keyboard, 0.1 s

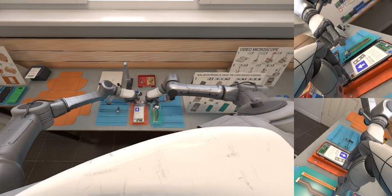R 32 672 324, 0 98 -19, -100 0 1, 9, tips 17 33 122, 18 69 124, 7 47 80, -11 43 71. L -83 704 365, 31 95 -1, -95 31 0, 0, tips 23 -48 87, 19 -51 134, 6 -47 80, -11 -44 71. Base. Head -18 60. Camera 744, 0 87 50, 100 0 0

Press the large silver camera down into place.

L> f1
